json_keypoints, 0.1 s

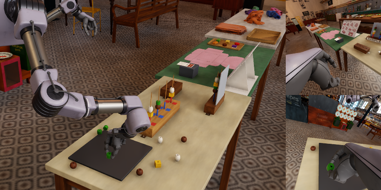R 252 -454 88, -25 -2 -97, 4 100 -2, 7, tips 14 31 124, 22 62 125, 5 44 66, -12 41 58, -27 38 54. L 549 400 333, 4 -37 -93, -97 -23 6, 18, tips 15 -24 124, 22 -69 126, 5 -44 74, -11 -40 66, -27 -38 59. Base. Camera -239 -1398 857, 50 75 -43, 85 -53 6
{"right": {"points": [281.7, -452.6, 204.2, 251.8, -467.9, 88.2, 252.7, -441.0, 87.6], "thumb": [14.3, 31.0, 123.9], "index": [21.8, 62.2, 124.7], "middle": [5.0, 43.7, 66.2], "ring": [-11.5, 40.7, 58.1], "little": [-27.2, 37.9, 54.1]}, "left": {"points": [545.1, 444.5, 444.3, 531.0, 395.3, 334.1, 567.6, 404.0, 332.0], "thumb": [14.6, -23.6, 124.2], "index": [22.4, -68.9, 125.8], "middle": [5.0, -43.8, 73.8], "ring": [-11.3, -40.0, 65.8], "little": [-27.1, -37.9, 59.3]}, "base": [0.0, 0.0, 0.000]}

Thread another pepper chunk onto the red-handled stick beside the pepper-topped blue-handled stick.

{"right": {"points": [324.9, -434.7, 229.2, 294.1, -443.7, 113.1, 296.7, -423.8, 112.6], "thumb": [15.9, 38.1, 122.2], "index": [20.9, 55.7, 122.6], "middle": [5.0, 43.7, 63.2], "ring": [-11.5, 41.5, 56.8], "little": [-27.2, 38.7, 52.9]}, "left": {"points": [545.1, 444.5, 444.4, 531.0, 395.3, 334.3, 567.7, 404.1, 332.1], "thumb": [14.6, -23.5, 124.2], "index": [22.2, -68.9, 125.8], "middle": [5.0, -43.8, 73.9], "ring": [-11.4, -39.9, 65.8], "little": [-27.2, -37.6, 58.8]}, "base": [0.0, -0.1, 0.000]}
